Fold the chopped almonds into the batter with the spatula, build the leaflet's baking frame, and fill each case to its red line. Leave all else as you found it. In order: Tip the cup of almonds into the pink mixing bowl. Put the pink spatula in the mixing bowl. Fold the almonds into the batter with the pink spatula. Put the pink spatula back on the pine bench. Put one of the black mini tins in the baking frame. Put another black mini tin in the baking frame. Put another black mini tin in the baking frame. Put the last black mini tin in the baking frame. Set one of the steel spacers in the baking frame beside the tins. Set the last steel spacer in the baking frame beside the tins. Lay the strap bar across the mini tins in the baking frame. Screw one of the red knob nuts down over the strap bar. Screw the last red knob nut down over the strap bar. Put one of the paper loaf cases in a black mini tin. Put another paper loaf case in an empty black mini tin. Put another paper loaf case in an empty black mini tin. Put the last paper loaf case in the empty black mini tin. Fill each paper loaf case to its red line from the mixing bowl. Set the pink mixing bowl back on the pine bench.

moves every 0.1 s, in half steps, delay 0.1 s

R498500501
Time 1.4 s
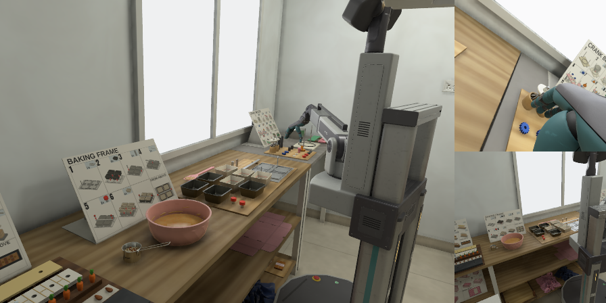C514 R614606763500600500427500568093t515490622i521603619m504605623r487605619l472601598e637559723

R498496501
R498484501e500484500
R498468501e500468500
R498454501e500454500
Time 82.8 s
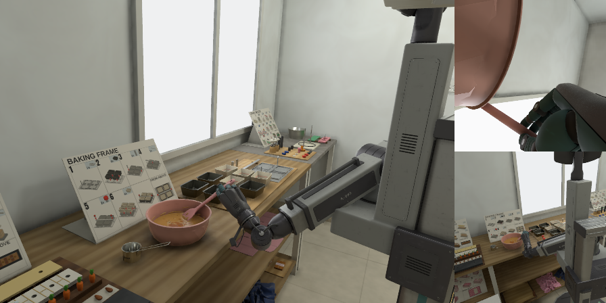C514 R497606518473494596441423478004t515540621i524558622m506559622r492529565l484531556e551617485

R478468486501504482500
R472460482500506476500
R469458479499506474500
R466460478499506474500
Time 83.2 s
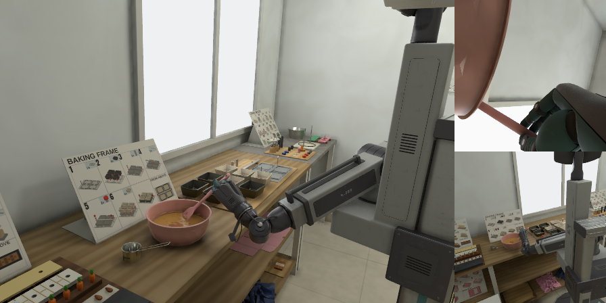C514 R493600515475497597430431480004t515540621i523558622m506559622r492529565l484531556e549610482

R464462479500506471500
R461466478500506471500
R459472477500506471500
R457474478500506471500
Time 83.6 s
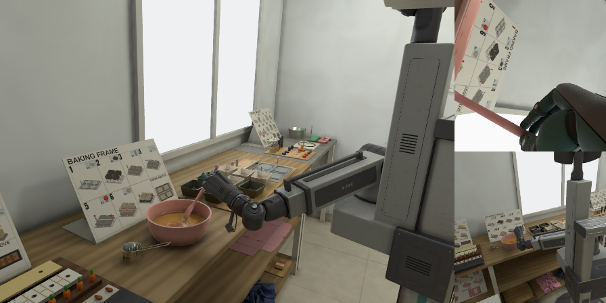C514 R485593510480502598417447484003t514540621i523557621m506559622r492529565l484531556e542598476

R457478482500506471500
R456482485500506471500
R455486488500506471500
R454488490500506471500
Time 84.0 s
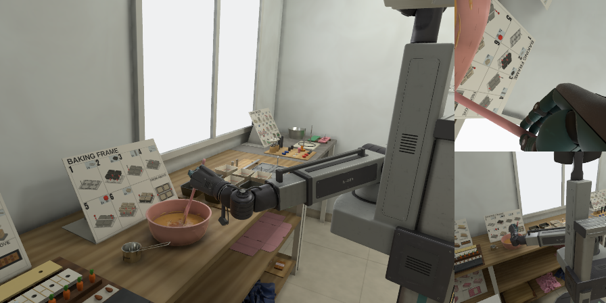C514 R475588505487506599405469489003t514540621i523557621m506559622r492529565l484531556e530586469

R455490494500506471500
R456494496498506472500
R462496498498506477500
R469496499501504482500
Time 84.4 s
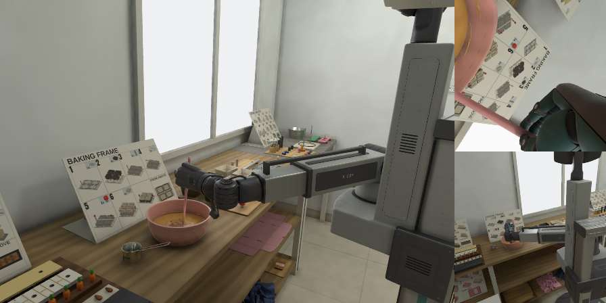C514 R467587503493508599401488494003t514540621i523557621m506558622r492529565l484531556e521581466

R480496500501502488500
R489498501499502494500
hold
hold
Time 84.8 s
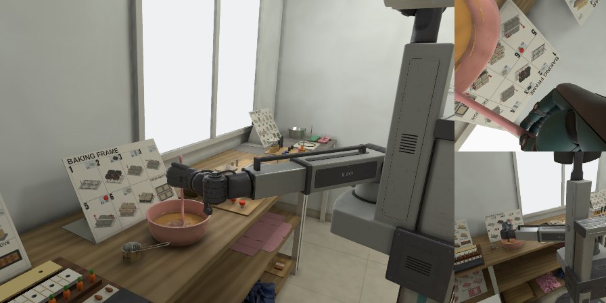C514 R462586502496508600400497497003t514540621i523557621m506558622r492529565l484531556e514578464

Rt504520491r500500498
hold
hold
hold
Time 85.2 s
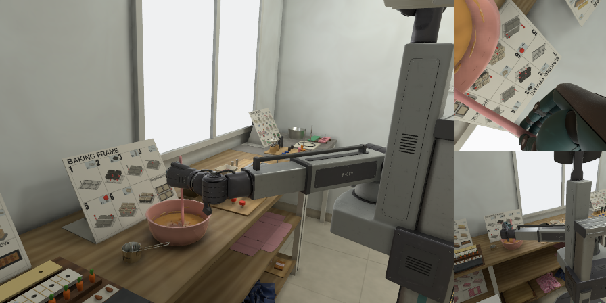C514 R462586502496508600400497497003t514540621i523557621m506558622r492529565l484531556e514578464

hold
hold
hold
hold
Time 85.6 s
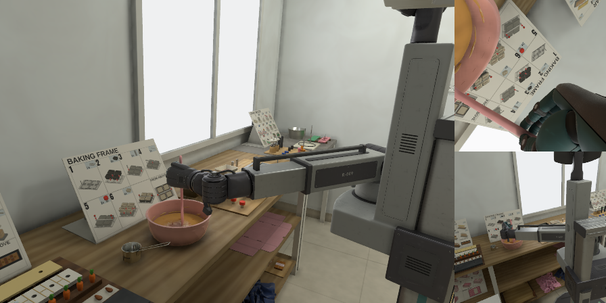C514 R462586502496508600400497497003t514539621i523557622m506558622r492529565l484531556e514578464

hold
hold
hold
hold
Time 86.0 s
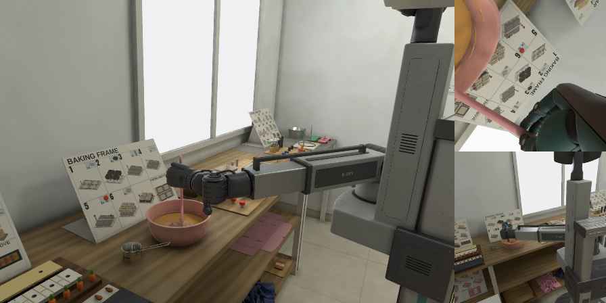C514 R462586502496508600400497497003t514539621i523557622m506558622r492529565l484531556e514578464

hold
hold
hold
hold
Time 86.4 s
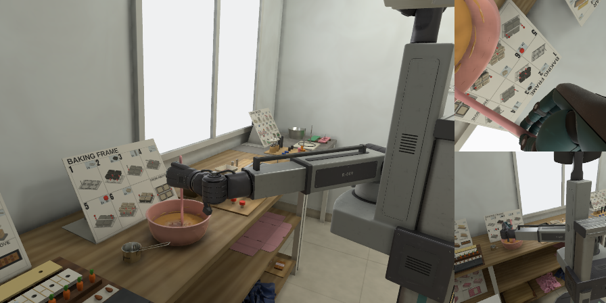C514 R462586502496508600400497497003t514539621i523557622m506558622r492529565l484531556e514578464

hold
hold
hold
hold
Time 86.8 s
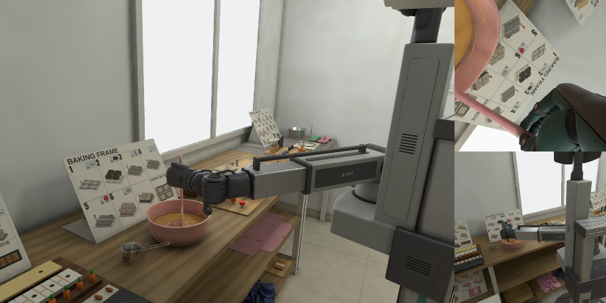C514 R462586502496508600400497497003t514539621i523557622m506558622r492529565l484531556e514578464

hold
hold
hold
hold
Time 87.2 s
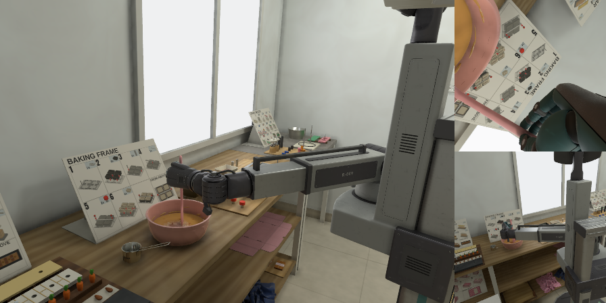C514 R462586502496508600400497497003t514539621i523557622m506558622r492529565l484531556e514578464

hold
hold
hold
hold
